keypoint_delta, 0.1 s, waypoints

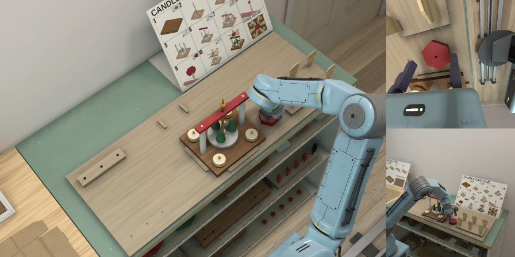R 199 1329 900, 27 94 22, 62 0 -78, 72. Base. Camera 1400, -4 84 54, 100 5 0

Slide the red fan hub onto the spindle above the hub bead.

R499520501500500500499500499 B500500500
